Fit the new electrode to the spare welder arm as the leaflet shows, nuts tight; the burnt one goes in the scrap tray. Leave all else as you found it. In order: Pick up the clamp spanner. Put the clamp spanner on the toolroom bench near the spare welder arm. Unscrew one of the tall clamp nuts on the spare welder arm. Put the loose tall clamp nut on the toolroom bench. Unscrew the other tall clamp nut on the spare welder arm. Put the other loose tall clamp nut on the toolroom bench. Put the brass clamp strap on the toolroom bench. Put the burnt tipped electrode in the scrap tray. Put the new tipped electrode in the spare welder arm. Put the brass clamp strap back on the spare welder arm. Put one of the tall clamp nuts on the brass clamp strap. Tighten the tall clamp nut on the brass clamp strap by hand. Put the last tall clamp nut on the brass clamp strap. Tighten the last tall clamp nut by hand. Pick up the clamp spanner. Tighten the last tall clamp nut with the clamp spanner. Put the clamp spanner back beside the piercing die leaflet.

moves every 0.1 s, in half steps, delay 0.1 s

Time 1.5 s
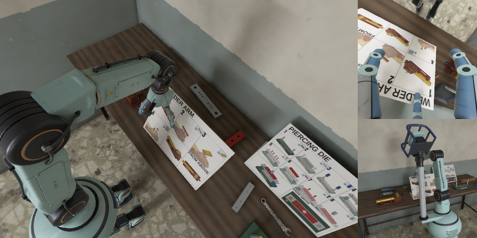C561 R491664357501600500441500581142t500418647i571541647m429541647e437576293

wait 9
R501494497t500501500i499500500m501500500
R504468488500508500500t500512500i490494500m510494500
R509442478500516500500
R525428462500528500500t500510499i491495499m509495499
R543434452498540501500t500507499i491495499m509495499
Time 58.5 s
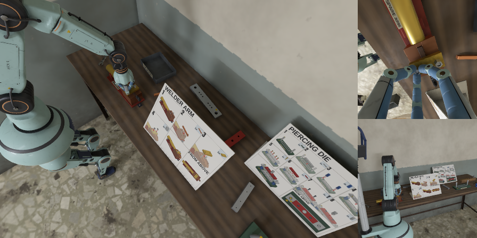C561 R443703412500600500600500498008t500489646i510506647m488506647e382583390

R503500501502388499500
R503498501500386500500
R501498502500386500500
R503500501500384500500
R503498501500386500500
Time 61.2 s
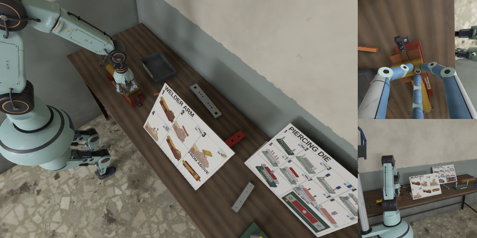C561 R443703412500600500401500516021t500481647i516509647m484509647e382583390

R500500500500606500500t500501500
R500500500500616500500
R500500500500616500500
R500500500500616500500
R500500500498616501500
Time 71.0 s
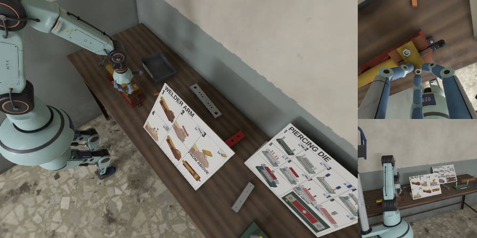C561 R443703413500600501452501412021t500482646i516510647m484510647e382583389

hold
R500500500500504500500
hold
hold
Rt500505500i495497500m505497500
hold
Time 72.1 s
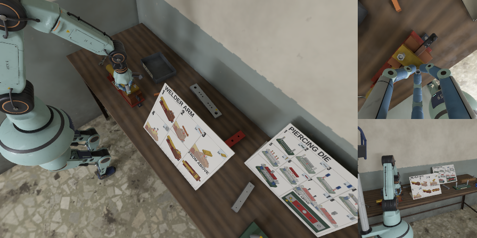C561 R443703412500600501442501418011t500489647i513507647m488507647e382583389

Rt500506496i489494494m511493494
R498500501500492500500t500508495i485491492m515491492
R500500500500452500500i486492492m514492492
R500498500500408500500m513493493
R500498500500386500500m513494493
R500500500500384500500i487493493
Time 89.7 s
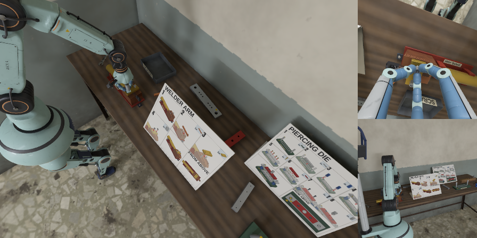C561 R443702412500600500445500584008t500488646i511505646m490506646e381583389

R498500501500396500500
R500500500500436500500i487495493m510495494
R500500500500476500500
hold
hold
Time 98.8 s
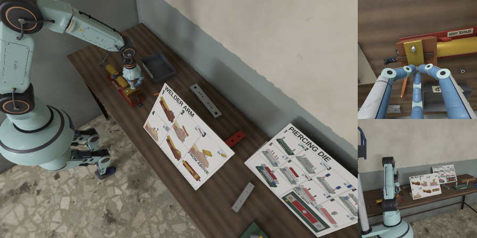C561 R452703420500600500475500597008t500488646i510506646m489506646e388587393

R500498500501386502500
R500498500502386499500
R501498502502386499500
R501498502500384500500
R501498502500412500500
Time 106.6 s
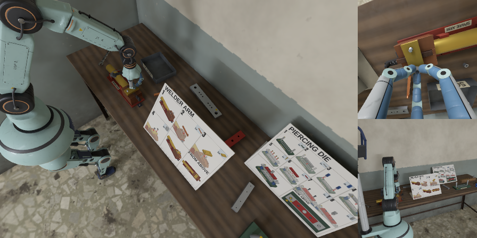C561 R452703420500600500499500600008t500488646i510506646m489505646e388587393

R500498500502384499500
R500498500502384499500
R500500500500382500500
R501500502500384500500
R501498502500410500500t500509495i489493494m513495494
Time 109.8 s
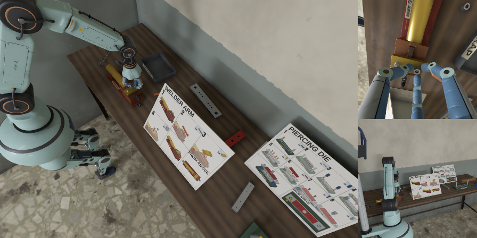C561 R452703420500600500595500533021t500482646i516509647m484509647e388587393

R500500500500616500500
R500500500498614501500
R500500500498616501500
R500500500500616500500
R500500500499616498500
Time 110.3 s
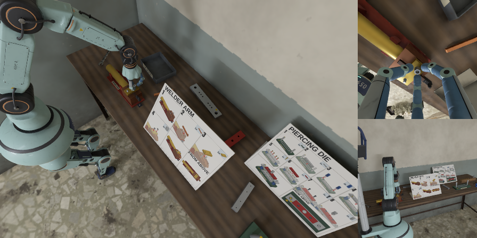C561 R452703420499600500565500424021t500482646i516509647m484509647e389587393

R500500500499618498500
R500500500500616500500
R500500500500616500500
R500500500498616501500
R500500500498592501500
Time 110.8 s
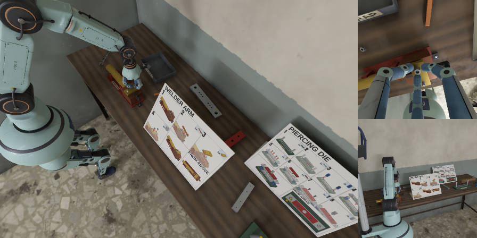C561 R452703420500600500463500407021t500482646i516509647m484509647e388587393

R500500500500546500500
hold
hold
hold
Rt500504501i495497500m504497500
hold
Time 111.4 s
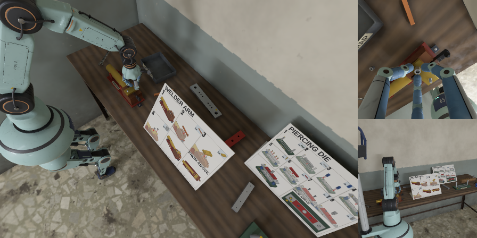C561 R452703420500600500445500417019t500482646i515509647m484509647e388587393

Rt500505500i495497500m505497500
Rt500506500i495497500m505497500
Rt500506500i499500500m505497500
Rt500501499i497499498m503499498
Rt500504496i492496495m507496495
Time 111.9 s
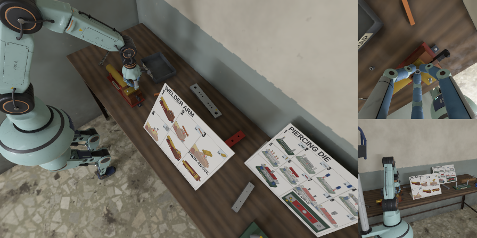C561 R452703420500600500445500416010t500488648i512507648m488506648e388587393

Rt500508495i487493493m511494493
R500500500500474500500t500507496i489494494m510495494
R500498500500428500500
R500498500500396500500m510495495
R500498500502384499500i489493494m511495494
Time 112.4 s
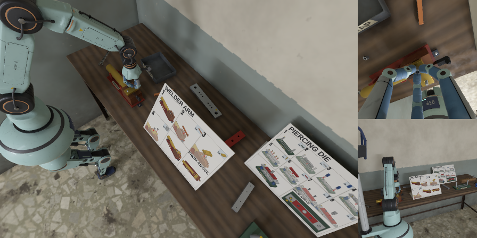C561 R452703420500600500487500401008t500488646i510506647m489506646e388587393

R500498500502382499500t500508496i488493493m512494493
R500498500500382500500t500509496i487492493m513493493
R500498500500384500500m513494493
R500500500501382502500
R500500500501382502500
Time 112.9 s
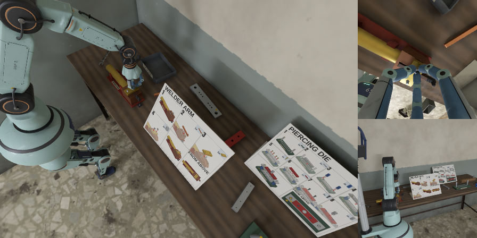C561 R452703420500600500582500443008t500488646i510506647m489505646e388587393

R500498500502382499500
R500498500502384499500
R500500500500384500500
R500500500500384500500
R500498500501384502500
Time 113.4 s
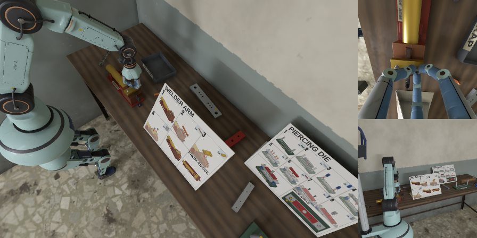C561 R452703420500600500593500537008t500488646i510506647m489505646e388587393

R500498500501382502500
R500500500500382500500
R500500500500382500500
R500498500500384500500
R501500502500384500500
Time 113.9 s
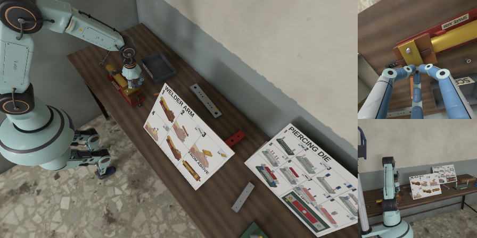C561 R452703420500600500499500600008t500488646i510506647m489505646e388587393

R501500502502384499500i488492492
R500498500503384501500
R500498500500382500500
R501500502500382500500
R500500500500382500500
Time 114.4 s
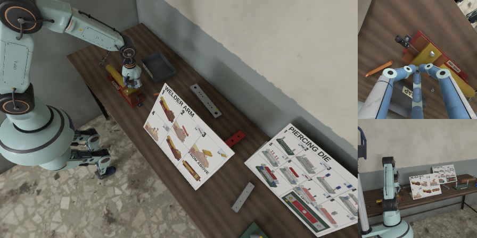C561 R452703420500600500411500545008t500488646i511505647m490505646e388587393

R500500500500412500500
R501500502500458500500
R500500500500488500500
hold
hold
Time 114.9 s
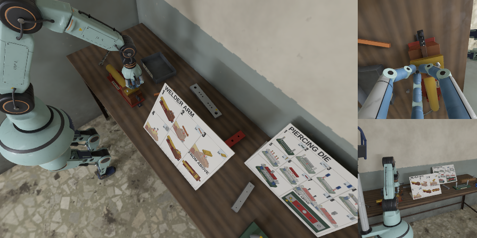C561 R452703420500600500400500505009t500488647i511506647m489506647e388587393

Rt500505498i493496497m506497497
Rt500501500i499500500m501500500
Rt500498500i502501500m498501500
Rt500496500i504502500m497502500
R500500500t500494499i505503499m496503499
hold
Rt500498500i502502500
hold
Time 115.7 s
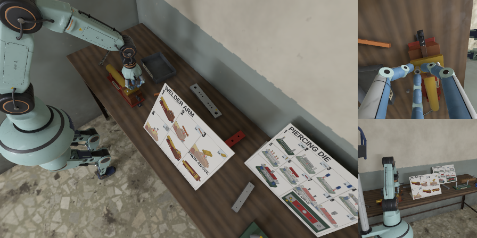C561 R452702420500600500400500506019t500482646i516508646m485508646e388587393

R500500500500526500500
R500500500500572500500m500500501
R500500500500604500500
R500500500500616500500
R500500500500618500500
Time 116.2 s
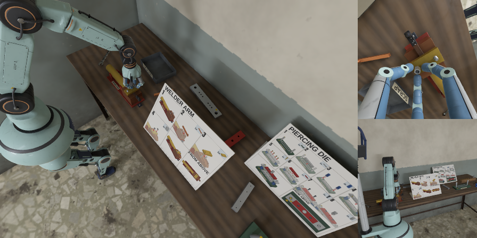C561 R452702420500600500413500549021t500482647i516509647m484509647e388587393

R500500500498616501500
R500500500498618501500
R501500502499616498500
R500500500499616498500
R500500500500616500500
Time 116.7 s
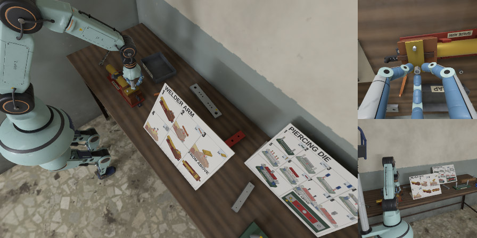C561 R452702420500600500514500599021t500482647i516509647m484509647e388587393

R500500500500618500500
R500500500500616500500
R500500500500616500500
R500500500500616500500
R500500500500616500500
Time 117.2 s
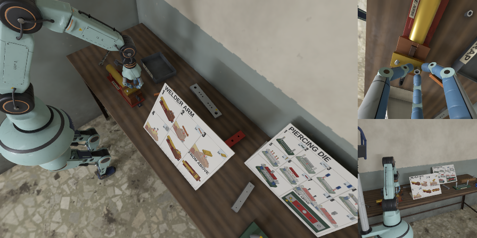C561 R452702420500600500594500533021t500482647i516509647m484509647e388587393

R500500500500616500500
R500500500500616500500
R500500500498616501500
R500500500498618501500
R500500500500616500500
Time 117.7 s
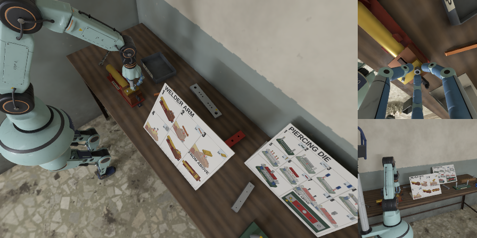C561 R452702420500600500580500440021t500482647i516509647m484509647e388587393

R500500500499616498500
R500500500499616498500
R500500500500616500500
R500500500500618500500
R500500500498592501500
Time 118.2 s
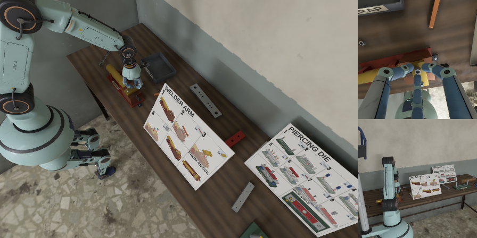C561 R452702420500600501484501401021t500482647i516509647m484509647e388587393

R500500500498544501500
hold
hold
R500500500500500500500t500505500i495497500m505497500
hold
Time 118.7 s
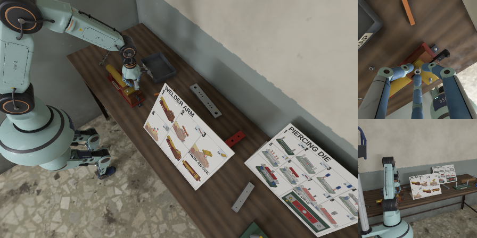C561 R452702420500600500445500416019t500483647i516509647m485509647e388587393

Rt500505500i495497500m505497500
Rt500505500i495497500m505497500
Rt500505500i499499499m501499499
Rt500502499i496498498m504497498
Rt500505497i492495495m509495495
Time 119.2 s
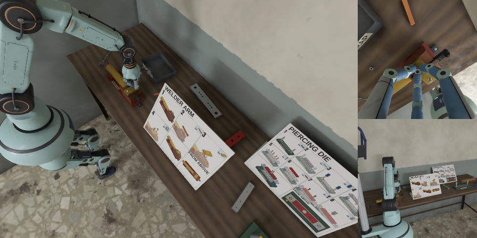C561 R452702420500600500445500416010t500488647i512507647m488507648e388587393

Rt500508495i487492493m514492492
R500500500500492500500t500509495i486492492m514492491
R500500500500452500500
R500498500502408499500
R500498500502386499500
R500498500500384500500m514493492
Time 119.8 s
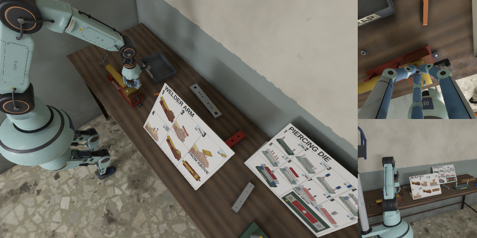C561 R452703420500600500499500400008t500488646i510506647m489506647e388587393

R500498500500384500500
R500498500501384502500
R500498500503382501500
R500500500502384499500
R500498500500384500500
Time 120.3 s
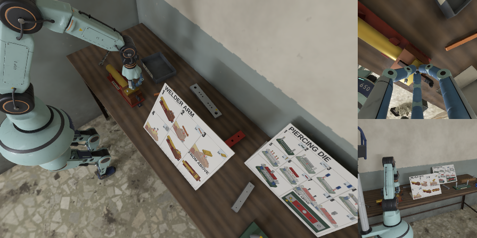C561 R452703420500600500588500452008t500488646i510506647m489506647e388587393

R501498502500382500500
R501500502501384502500
R500498500501384502500i489493493m514494492
R500498500500384500500
R500498500502384499500
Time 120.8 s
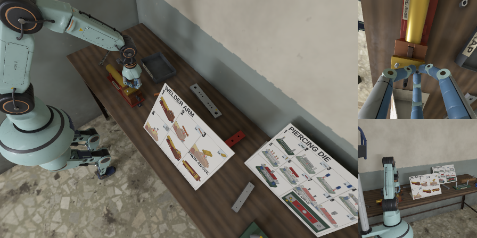C561 R452702420500600500583500556008t500488646i510506647m489506647e388587393

R500498500502384499500
R501498502500384500500
R501498502500384500500
R500498500501382502500
R500498500500382500500
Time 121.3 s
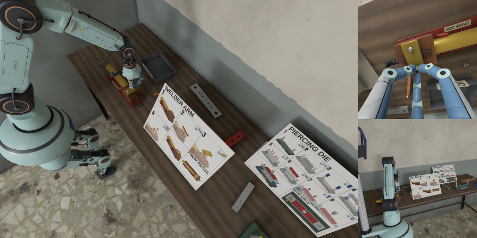C561 R452702420500600500499500600008t500488646i511505646m490506647e388587393

R500498500500382500500
R500498500500384500500
R500498500500386500500
R500498500502384499500
R500498500501392502500
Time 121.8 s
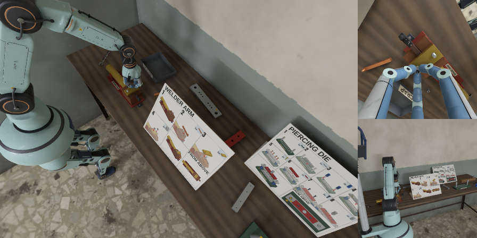C561 R452702420500600500411501546008t500488646i511506647m490506647e388587393

R500498500500430500500
R500500500500474500500
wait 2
Rt500507496i490495495m510495495
Rt500502499i497498499m503498499
Rt500499500i501500500m499501500
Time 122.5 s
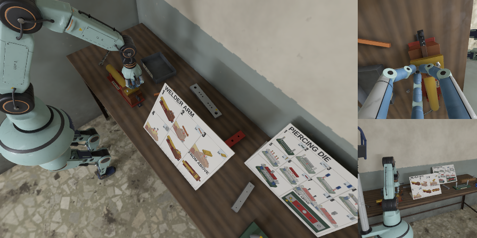C561 R452702420500600500400500505009t500488646i511506647m489506647e388587393

Rt500497500i503501500m497502500
Rt500495500i504502500m496503500
Rm497502500
Rm497502500
hold
R500500500500508500500i501501499
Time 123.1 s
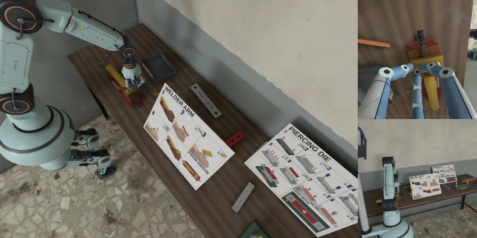C561 R452702420500600500400500506019t500482646i515508647m485509647e388587393

R500500500500548500500
R500500500500592500500t500499500i500501500
R500500500500614500500
R500500500498616501500
R500500500498616501500
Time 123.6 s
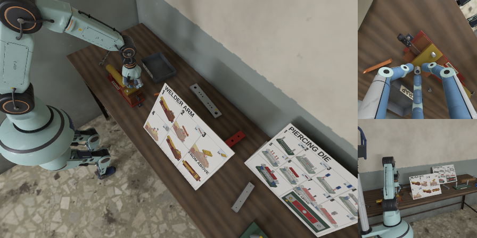C561 R452702420500600500434500575021t500482646i516509647m484510647e388587393

R501500502499616498500
R500500500499618498500
R500500500500618500500
R500500500500618500500
R500500500500616500500
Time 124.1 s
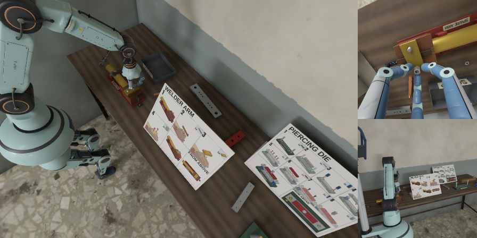C561 R452702420500600500526500597021t500481646i516509647m484510647e388587393

R500500500500616500500
R500500500498616501500
R500500500498616501500
R500500500500616500500
R500498500500616500500
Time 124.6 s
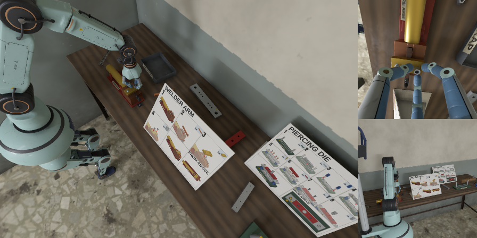C561 R452702420500600500599501511021t500481646i516509647m484510647e388587393

R500498500500616500500
R500500500499616498500
R500500500499614498500
R500500500500616500500
R500500500500618500500
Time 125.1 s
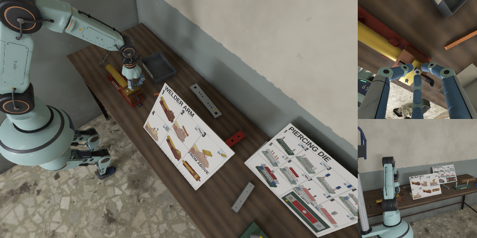C561 R452702420500600501557500418021t500481646i516509647m484510647e388587393

R500500500498618501500
R500500500498616501500
R500502500499616498500
R500500500499608498500
R500500500500568500500
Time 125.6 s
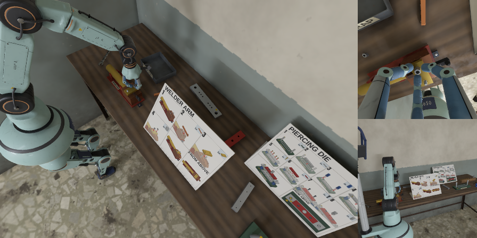C561 R452702420500600500454500411021t500481646i516509647m484510647e388587393

R500500500
hold
hold
R500500500500500500500t500505500i495497500m505497500
hold
Rt500505500m505497499
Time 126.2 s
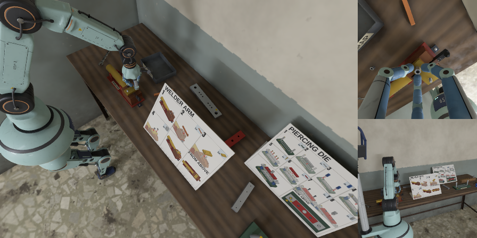C561 R452702420500600500445501416016t500484647i514508647m486509647e388587393

Rt500505500i495497499m505497499
Rt500505500i499499499m501499499
Rt500501500i498499499m502499499
Rt500503497i493496496m507496496
Rt500507496i488493494m511493494
Rt500509495i486492492m514492492
Rm513493493
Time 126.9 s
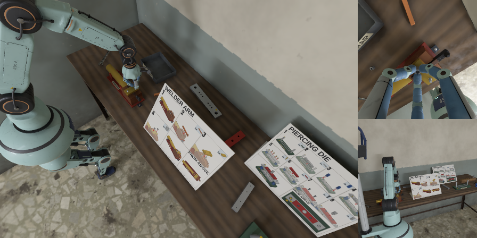C561 R452702420500600500445501416008t500488646i511506647m489506647e388587393

R500500500500476500500
R500498500500430500500
R500498500500398500500
R500500500500388500500
R500500500500388500500
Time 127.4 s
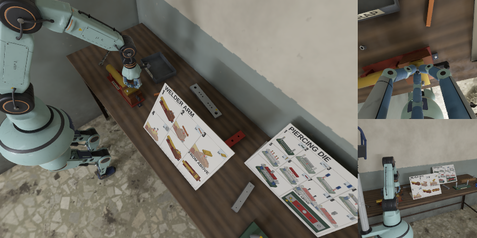C561 R452702420500600500507500400008t500488646i510506647m489506647e388587393

R500498500501388502500
R500498500501390502500
R500500500502390499500
R500498500502386499500
R500498500501386502500
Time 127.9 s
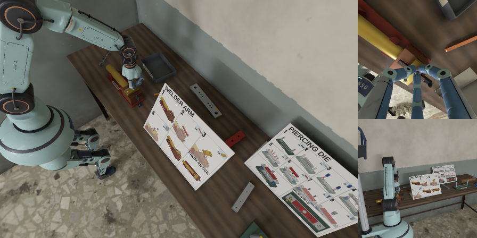C561 R452702420500600500585500447008t500488646i510506646m489506647e388587393

R500500500501388502500
R500500500502388499500
R500498500502388499500
R500498500500388500500
R503500501500388500500
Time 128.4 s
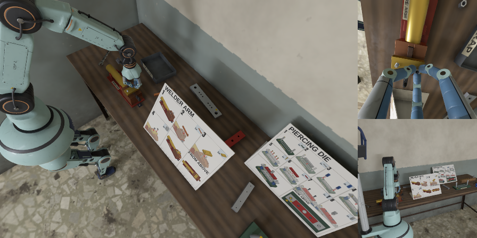C561 R452702420500600500583500556008t500488646i510506646m489506647e388587393

R501500502500386500500
R500498500500386500500i489493493m513495493
R500498500500388500500
R500500500500388500500
R500500500501388502500
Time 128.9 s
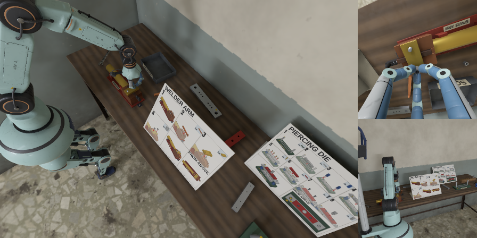C561 R452702420500600500492500600008t500488646i511506646m490506646e388587393

R501498502501390502500
R501498502500388500500
R500500500502388499500
R500500500502388499500
R500500500500414500500
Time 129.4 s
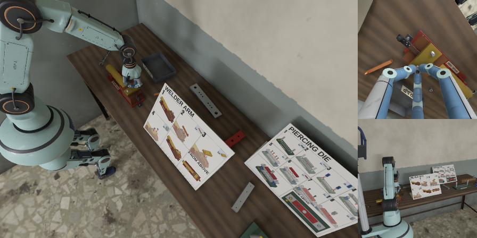C561 R452702420500600500410500544008t500488646i511505646m490506646e388587393

R500500500500456500500
hold
hold
Rt500509495i487494493
R499490503500504500500
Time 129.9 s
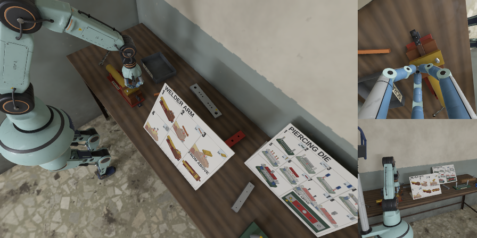C561 R452702420500600500403500525008t500488646i511505646m490506646e388587393

R500474506500508500500
R499472523500530500500
R500482551500562500500
R500492570498586501500
R501496580498600501500
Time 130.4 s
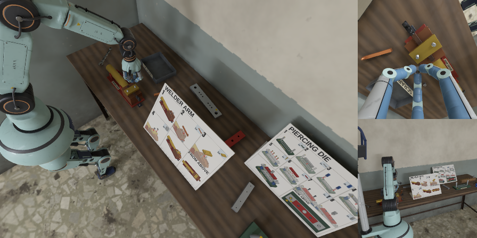C561 R452697430500600500422500563008t500489646i511506647m490507646e387587396

R501498580500602500500
R501498578500602500500i487494493m512493493
R501514571500600500500
R500542563499598498500
R500570544501586497500
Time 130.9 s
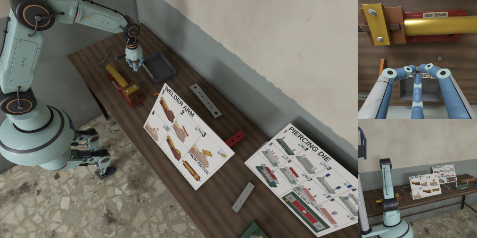C561 R452701450500600499505501600008t500489646i511506647m490506646e391594406

R499588522502562499500
R499594504502542499500
R500586500502528499500
R499566498500516500500
R499540498500506500500
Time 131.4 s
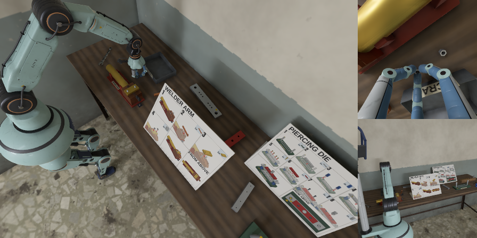C561 R452721453500600500541501591008t500489646i511506647m490506646e398603412

R500520500
hold
hold
hold
Rt500507497i490496495m509494495
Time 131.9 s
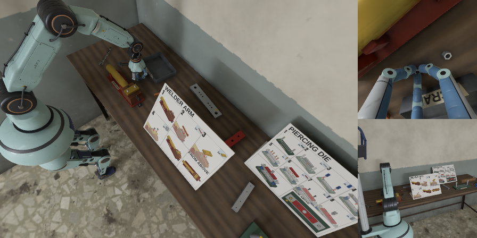C561 R452725452500600500542501591008t500488646i511506646m490506646e400606413

Rt500502499i496499498m503498498
Rt500499500i501500500m499501500
Rt500497500i503501500m498502500
Rt500495500i504502500m496503500
Rt500483500i515509500m485509500
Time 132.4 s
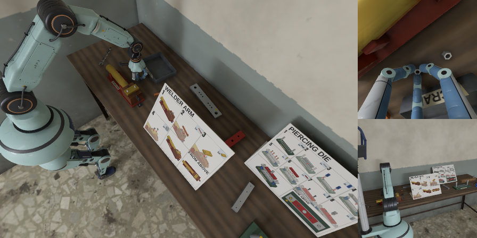C561 R452725452500600500542500591013t500486646i513507647m488507647e400606413

Rt500479500i519511500m481511500
Rt500483500i515509500m485508500
hold
hold
R500496500
